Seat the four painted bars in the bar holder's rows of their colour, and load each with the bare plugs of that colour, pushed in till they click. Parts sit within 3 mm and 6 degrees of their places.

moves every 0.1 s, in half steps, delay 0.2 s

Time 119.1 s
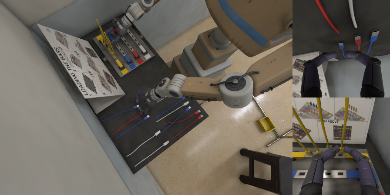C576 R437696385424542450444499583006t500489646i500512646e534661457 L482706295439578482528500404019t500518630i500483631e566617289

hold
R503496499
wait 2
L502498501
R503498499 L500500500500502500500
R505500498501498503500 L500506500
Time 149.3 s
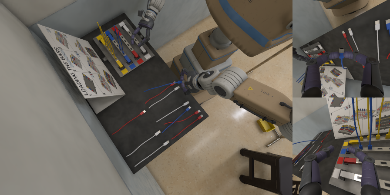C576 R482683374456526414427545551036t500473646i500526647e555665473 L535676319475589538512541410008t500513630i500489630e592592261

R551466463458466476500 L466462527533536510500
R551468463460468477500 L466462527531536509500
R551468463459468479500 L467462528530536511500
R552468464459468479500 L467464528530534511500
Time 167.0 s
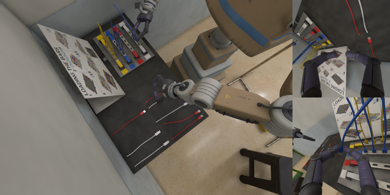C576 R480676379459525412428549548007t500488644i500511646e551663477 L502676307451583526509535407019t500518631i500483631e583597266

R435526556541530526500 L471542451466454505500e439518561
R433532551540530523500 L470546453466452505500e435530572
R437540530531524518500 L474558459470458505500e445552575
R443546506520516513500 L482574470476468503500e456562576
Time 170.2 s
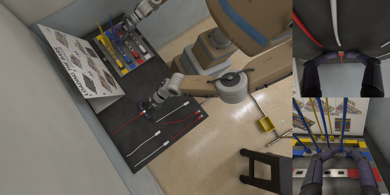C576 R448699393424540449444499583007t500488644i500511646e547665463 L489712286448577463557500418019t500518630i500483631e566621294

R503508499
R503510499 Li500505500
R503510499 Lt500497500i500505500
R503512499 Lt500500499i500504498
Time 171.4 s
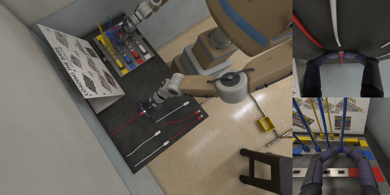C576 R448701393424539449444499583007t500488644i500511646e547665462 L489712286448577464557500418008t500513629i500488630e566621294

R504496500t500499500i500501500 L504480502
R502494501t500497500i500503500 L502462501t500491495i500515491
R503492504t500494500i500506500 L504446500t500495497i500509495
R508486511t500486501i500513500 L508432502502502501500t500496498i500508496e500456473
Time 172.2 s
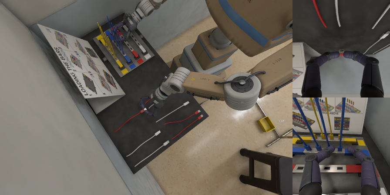C576 R452697397424540448443499582038t500470646i500525646e551665468 L491694288446578467555502416008t500513630i500488630e567608284

R565458471468476483500t500505500 L531452541526530507500t500490493i500516490
R565462453462470478500t500505500 L532458546532536508500t500489493
R563464449460468477500 L534462547533536510500t500488493i500518489
R562464451460466477500 L534462547533536510500
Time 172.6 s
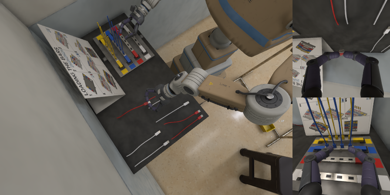C576 R464690394435537434435517574037t500472646i500526646e554664476 L496684295439579488540517410008t500513630i500489630e575602274

R563464449460466477500 L533462549533538510500
R561466448458468476500 L532462551531538509500
R563466447458466476500 L534462552533540510500e542502477
R563466449460466477500 L533464549533538510500
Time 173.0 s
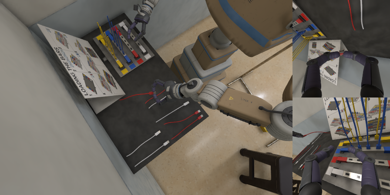C576 R477683382457524413426546549036t500474646i500526646e552663478 L503677306436573521514539409007t500513631i500489631e588600263

R561466448460468477500 L531462548533538510500
R561466448459470479500 L531464548533538510500
R561468448459468479500 L531464548533538510500
R563468447460468477500 L532464551533538510500
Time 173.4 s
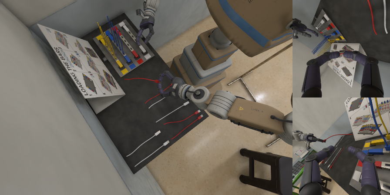C576 R491676371481502402429568515036t500474646i500526646e549664473 L509669317441561553488558420007t500513631i500489631e596601259

R561468448462468478500 L531466550531536509500
R563466445460468477500 L529466553531536509500
R559464443464470479500 L525472556529534509500
R546466443473478486500 L512486551520524506500
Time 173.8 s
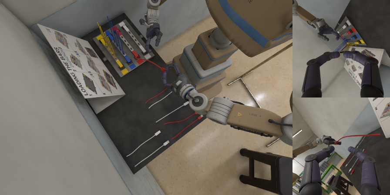C576 R504669360502474403442578478036t500474646i500526646e545665463 L516662328455542579465573441007t500513631i500489631e598605258

R533468445482486491500 L499496545512512504500
R520474456 L497500532t500491493i500512493
R509482473 L499502520t500494495i500507496
R504490488
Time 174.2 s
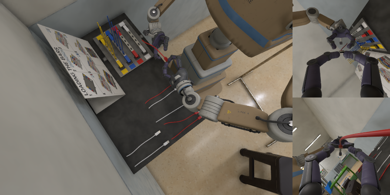C576 R513662348511456411454578456036t500474646i500526646e540664449 L518659338466530589454578457007t500513631i500489631e594610261

L500498504t500494496i500508496
hold
hold
hold
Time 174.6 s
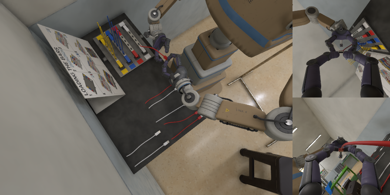C576 R514661345511457411454578457036t500474646i500526646e540663446 L517660340466530589454578457007t500512630i500488631e593611262

hold
R503498504 L501496503
R502498505
hold
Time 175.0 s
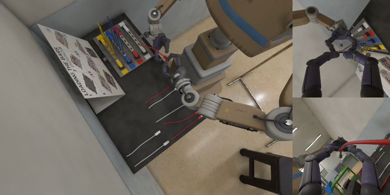C576 R514661345511457410454578457036t500474646i500526646e540663446 L517660340466530589455578457007t500512630i500488631e593611262

hold
L501498503
R502498501496502498500 L501498503503498504500
R502500501494504495500 L501498503507494508500
R504502500491508491500 L502500501513486514500
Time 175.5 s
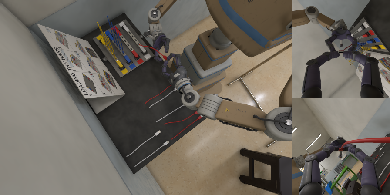C576 R514661345511457410454578457036t500474646i500526646e540664447 L517660340466530589455578457007t500512630i500488631e592611262

R506502501489512490500 L502500501519482516500
R506500501489512492500 L504502500518484514500i500510494
R504500502492508494500 L502500501511488510500t500493497i500512493
L499498502504494505500t500494497i500511494
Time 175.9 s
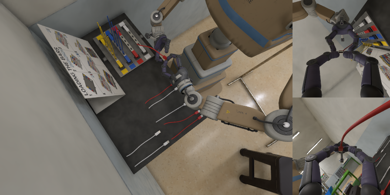C576 R514662345502450413456578454036t500474646i500526646e545665444 L517660340455517588451578460007t500512630i500488631e598619262

Lt500495497i500509494
R501496503498500499500 L501498503502498501500
hold
hold
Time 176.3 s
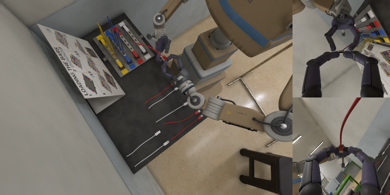C576 R514662345499448414457577454036t500474646i500526646e546665444 L516660339452513587450577461007t500513630i500488631e599621262

hold
R502494496503504504500t500505500i500496500
R502490492505506507500
R502490492507506508500t500505500
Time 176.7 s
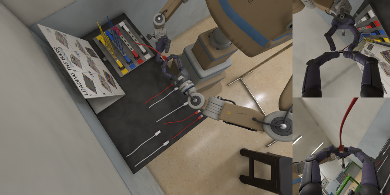C576 R514662345499448415457577453036t500474646i500526646e547665443 L517660339451512586450577461007t500513630i500489631e599621262

R502492496506504505500t500505500i500496500
R501494498503502504500t500505500i500496500
R502496501t500505500
Rt500505500i500496500
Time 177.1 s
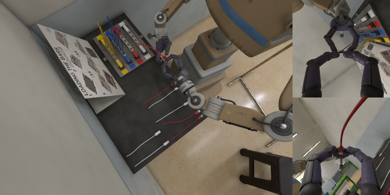C576 R514660343498452412451577459024t500480646i500521646e549666444 L517660339451512586450577461007t500513630i500489631e599621262

Rt500505500i500496500
Rt500505500
Rt500499500i500496501
Rt500499500i500496501
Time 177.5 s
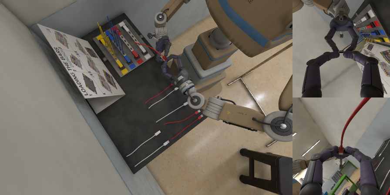C576 R514660343499452412451577459015t500485646i500518646e549666444 L517660339451512586450578461007t500513630i500489631e599621262

Ri500496500
Ri500494500
Rt500501499i500498499
Rt500511496i500485494
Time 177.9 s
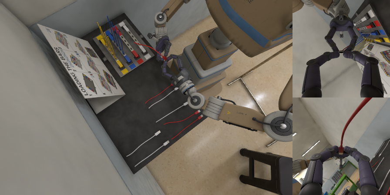C576 R514660343499452412451577459012t500485646i500514647e549666444 L517660339451512586450578461007t500513630i500489631e599621262

Rt500521490i500473484
Rt500527485i500464476
Rt500525486i500464477
Rt500525486
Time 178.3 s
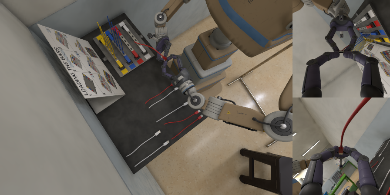C576 R514660343499452412451577459007t500487646i500511646e549666444 L517660339451512586450577461008t500513630i500489631e599621262

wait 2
Lt500497498i500506497
Lt500499500i500501500
Lt500502500i500498500
Lt500504500i500496500
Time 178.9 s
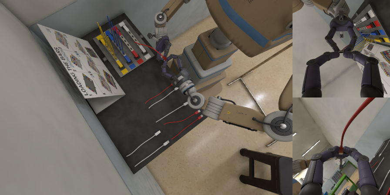C576 R514660343499452412451577459007t500488645i500511646e549666444 L517660339451512586450577461008t500513630i500489631e599621262

Lt500505500i500495500
Li500495500
hold
hold
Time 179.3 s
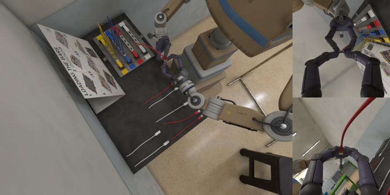C576 R514660343499452412451577459007t500488645i500511646e549666444 L517660339451512586450577461016t500517630i500484631e599621262

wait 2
R502498505 L504496500
R502500510 L507496495
R501506521502502501500 L512498486496500498500
R494516537509506505500 L521500477492496494500e517474484
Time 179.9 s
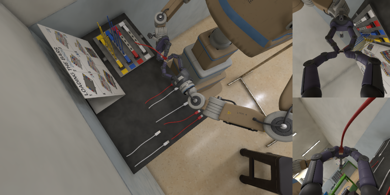C576 R514661343499452412451577459007t500488645i500511646e549666444 L517660339451512586450578461019t500518630i500482631e600621262

R486522549518512509500e515506553 L525508473485488485500
R474522550531520514500 L524518483477480475500
R464520547540524519500 L521526495469476468500
R459520549544528520500 L521530499466472466500
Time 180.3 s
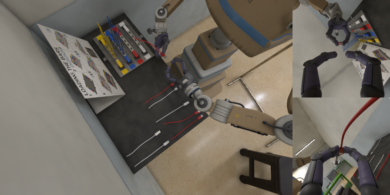C576 R512665350495460408445578469007t500488645i500511646e551667451 L521662334447522582459578452019t500518630i500482631e604616259

R457520548544530520500 L521532499464472465500
R458518546545530521500 L521532499463472463500
R459518544545530521500 L521532499463472463500
R459520544545530521500 L518534500463470463500
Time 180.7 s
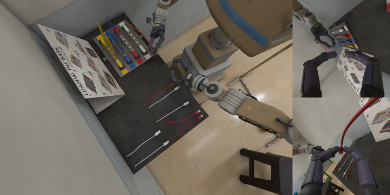C576 R503670360480489403432573506007t500488645i500511646e558668463 L525669332442553562489570429019t500518630i500482631e606609256

R459520544544530519500 L518532500465472464500e405454539
R462520543544530519500 L516530499467474467500e397450555
R463520541545530521500 L516528499467474469500
R461520541545528521500 L513528500468476470500
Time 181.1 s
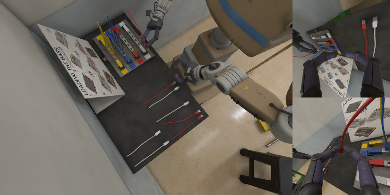C576 R493676369459516410427554543007t500488645i500511646e563667469 L529677331450579534521549415019t500518630i500482631e592602261

R462520539544528520500 L513528500470476471500
R462522539544530520500 L513532500469474468500
R462526534542528519500 L514542498471476469500
R463540524536524517500e514504451 L513562500474478473500
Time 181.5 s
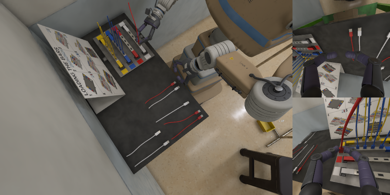C576 R483682379436536432434520573007t500488645i500511646e570668465 L532685330466594504546520413019t500518630i500482631e568593281

R465550511528518512500e501502455 L511576501479484480500
R473552500517512507500 L506572501488490489500
R483542493 L504556500
R491528491 L504538500
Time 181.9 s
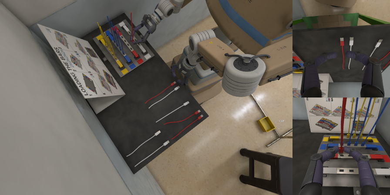C576 R476690383426541448443501582007t500488645i500511646e572669458 L534698329481597488557501418019t500518630i500482631e560599294

R496514495 L504520500
hold
L502500501500500500500
R503498499
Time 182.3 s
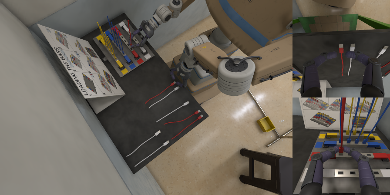C576 R473696382425542449444499583007t500488645i500511646e570669455 L535706329481597487558500418019t500518630i500482631e560606297

hold
hold
hold
hold
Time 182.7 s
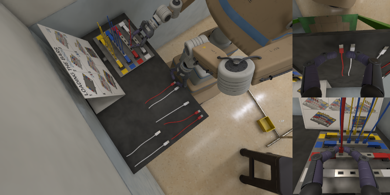C576 R474696382425542449444499583007t500488645i500511646e570669455 L535706329482597487558500418019t500518630i500482631e560606297

R500498500500496500500 L500500500
R498498499499494497500 L498506499
R498502499 L499514497
R500502500 L497520496
